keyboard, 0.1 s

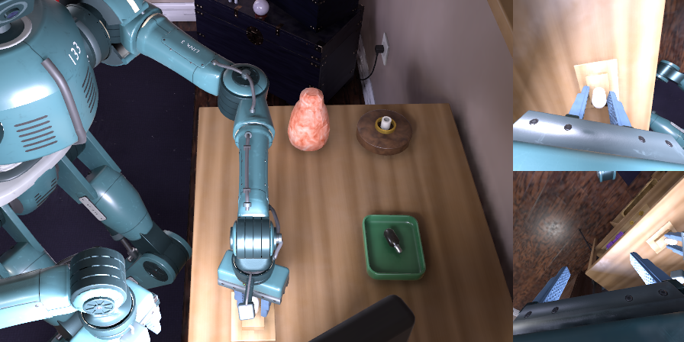R -180 850 384, 0 100 0, 54 0 84, 110. L -3 1022 561, 0 100 0, -94 0 34, 34. Base. Camera 1823, 0 76 65, 100 0 0

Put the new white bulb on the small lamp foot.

L> a1 x20
